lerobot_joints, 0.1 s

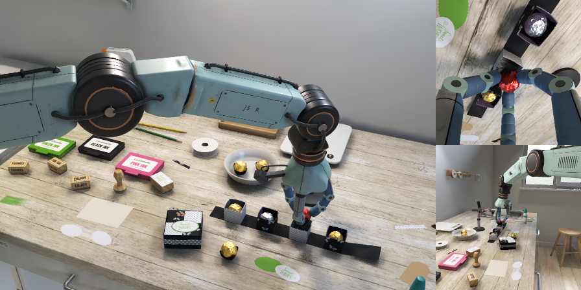R joints 8 69 31 7 67 -55, 700 -75 69, 9 8 -99, 70 71 12, 25, tips 0 -20 146, 18 11 146, -18 10 147. Torso joints 260. Camera 243 -721 740, 32 77 -55, 93 -38 1
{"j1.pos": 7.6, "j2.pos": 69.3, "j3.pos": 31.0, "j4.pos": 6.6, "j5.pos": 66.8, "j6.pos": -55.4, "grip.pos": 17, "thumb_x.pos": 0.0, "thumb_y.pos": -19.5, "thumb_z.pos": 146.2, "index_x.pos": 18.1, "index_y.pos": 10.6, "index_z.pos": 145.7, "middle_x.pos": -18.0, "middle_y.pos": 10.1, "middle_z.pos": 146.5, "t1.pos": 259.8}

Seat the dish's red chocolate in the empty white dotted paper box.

{"j1.pos": 7.6, "j2.pos": 70.5, "j3.pos": 30.4, "j4.pos": 6.7, "j5.pos": 66.1, "j6.pos": -55.4, "grip.pos": 7, "thumb_x.pos": 0.0, "thumb_y.pos": -16.3, "thumb_z.pos": 145.1, "index_x.pos": 13.2, "index_y.pos": 8.1, "index_z.pos": 144.2, "middle_x.pos": -11.7, "middle_y.pos": 6.9, "middle_z.pos": 143.8, "t1.pos": 259.8}
